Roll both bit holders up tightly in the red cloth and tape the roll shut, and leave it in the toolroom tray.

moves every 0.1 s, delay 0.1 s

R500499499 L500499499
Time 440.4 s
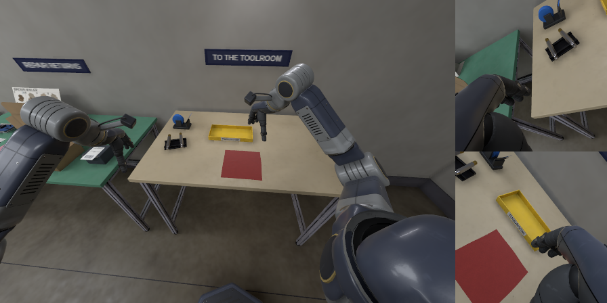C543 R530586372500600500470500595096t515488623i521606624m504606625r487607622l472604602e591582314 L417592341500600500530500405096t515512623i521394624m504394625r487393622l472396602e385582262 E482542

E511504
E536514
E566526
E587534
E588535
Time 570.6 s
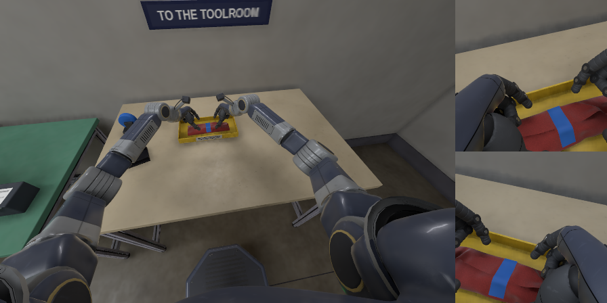C552 R489628399447585493485499599043t515507624i515587626m507543574r490540566l479539559e568595314 L464628395553585508515501401041t515492624i515415625m506456574r490460566l479461560e413596291 E491552

R528465475e531495492 L480465468
R530471468 L480472460e473501477
R531478462 L481479455e474505472
R530483458 L482483452e477508469
R530484457 L482484450
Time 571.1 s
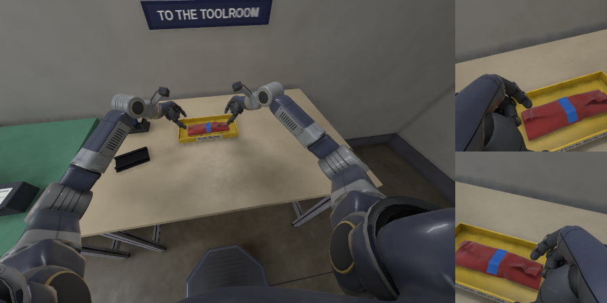C552 R504611385447585493485499599041t515508624i515585626m507543574r490540566l478539560e586595307 L453611377552585509515501401041t515492625i515415625m506456574r490460566l479461560e399596279 E491552

R530484457 L482484450
R528485460499500500500 L484485453
R518491475e515501485 L490491470
R506497491
hold
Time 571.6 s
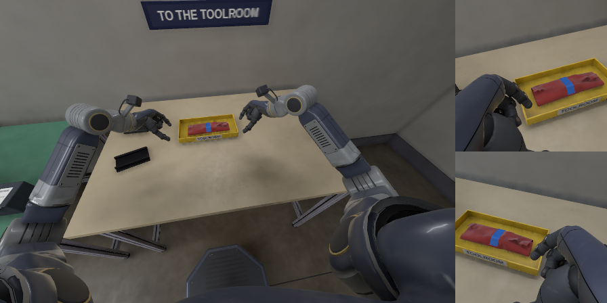C552 R518604365447585494486499599041t515508624i515585626m507543574r490540566l478539560e599599295 L444603355552585509515501401041t515492625i515415625m506456574r490460566l479461560e391601263 E491552

hold
hold
hold
R501498497 L501498497
hold
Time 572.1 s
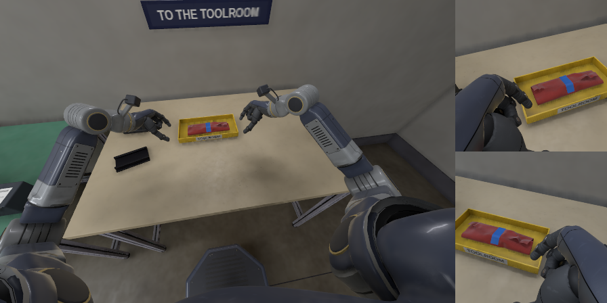C552 R518604365447585493485500599041t515508624i515585626m507543574r490540566l478539560e599598294 L444604354553585508515500401041t515492625i515415625m506456574r490460566l479461560e391601263 E491552

R500499499 L500499499
hold
hold
hold
hold
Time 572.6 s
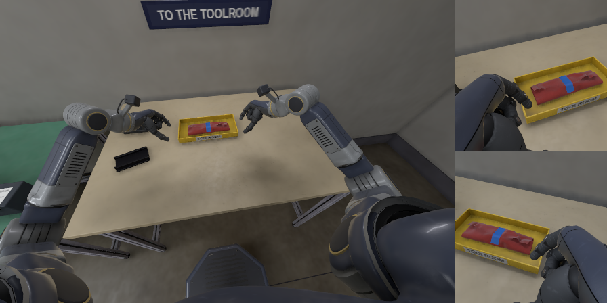C552 R518604365447585493485500599041t515508624i515585626m507543574r490540566l478539560e599598294 L444603354553585508515500401041t515492625i515415625m506456574r490460566l479461560e391601263 E491552

hold
hold
hold
hold
hold
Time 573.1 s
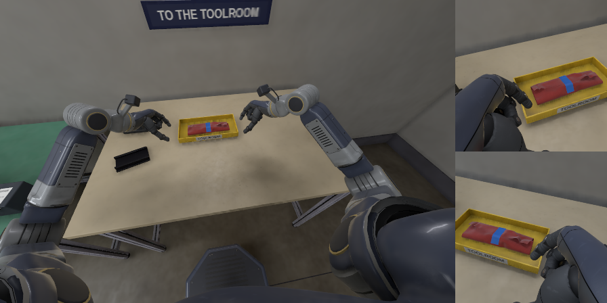C552 R518604365447585493485500599041t515508624i515585626m507543574r490540566l478539560e599598294 L444603354553585508515500401041t515492625i515415625m506456574r490460566l479461560e391601263 E491552

done
